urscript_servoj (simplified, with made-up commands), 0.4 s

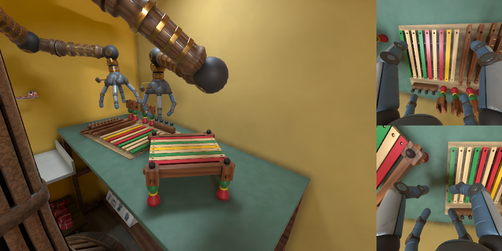R joints 68 54 -101 121 53 -99 26, 529 -246 217, 0 0 -100, 89 46 0, 76, tips 0 -48 179, 48 0 179, 0 48 179, -48 0 179. L joints 38 67 -100 106 70 -80 8, 588 40 227, -4 -14 -99, -46 88 -10, 195, tips 0 110 179, 110 0 179, 0 -110 179, -110 0 179. Torso joints 531. Base. Camera -311 -667 517, 89 27 -37, 31 -95 3
right: servoj([1.1815, 0.9437, -1.7688, 2.1071, 0.9294, -1.7343, 0.4558])
right: rq_move(155)
right: set_thumb([0.000, -0.048, 0.179])
right: set_index([0.048, 0.000, 0.179])
right: set_middle([0.000, 0.048, 0.179])
right: set_ring([-0.048, 0.000, 0.179])
left: servoj([0.6553, 1.1698, -1.7511, 1.8558, 1.2169, -1.4045, 0.1449])
left: rq_move(0)
left: set_thumb([0.000, 0.110, 0.179])
left: set_index([0.110, 0.000, 0.179])
left: set_middle([0.000, -0.110, 0.179])
left: set_ring([-0.110, 0.000, 0.179])
set_torso([0.531])
set_base([0.000, 0.000, 0.0000])

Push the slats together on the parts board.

right: servoj([1.1780, 0.9468, -1.7613, 2.1104, 0.9359, -1.7396, 0.4583])
right: set_index([0.049, 0.000, 0.179])
right: set_middle([0.000, 0.049, 0.179])
right: set_ring([-0.049, 0.000, 0.179])
left: servoj([0.6530, 1.1774, -1.7479, 1.8582, 1.2244, -1.4062, 0.1501])
set_torso([0.508])
set_base([0.000, 0.000, -0.0001])
